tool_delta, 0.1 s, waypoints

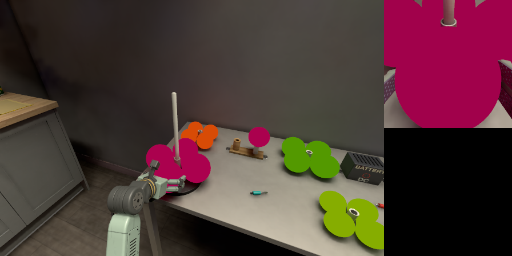R -93 509 501, 31 49 81, 93 0 -36, 118. Base. Head 21 30. Camera 584, 0 50 87, 100 0 0

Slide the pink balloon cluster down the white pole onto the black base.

R500498499499500500502 B500500500 E499500
